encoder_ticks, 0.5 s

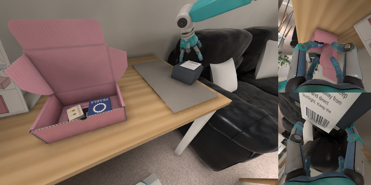R joints 68 63 -82 67 61 -81 27, 540 -573 858, 2 -58 -82, 100 -1 3, 126, tips 0 -73 123, 71 0 124, 0 73 123, -73 0 123. L joints 14 64 -15 124 86 -66 -74, 390 259 905, 25 -60 -76, 46 76 -45, 50, tips 0 32 123, 31 0 123, 0 -32 123, -32 0 123. Torso joints 434. Base. Head -26 39. Camera 155 -38 1036, 69 -34 -64, -44 -90 0
2816,2765,1115,2807,2740,1127,2350,126,0,-73,123,71,0,124,0,73,123,-73,0,123,2203,2778,1881,3462,3026,1301,1210,50,0,32,123,31,0,123,0,-32,123,-32,0,123,434,0,0,2048,1749,2496

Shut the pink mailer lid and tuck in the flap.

2800,2809,1114,2872,2741,1122,2355,126,0,-72,123,73,0,123,0,72,123,-73,0,123,2201,2780,1883,3464,3026,1301,1211,50,0,32,123,32,0,123,0,-31,123,-31,0,123,434,0,0,2048,1751,2496
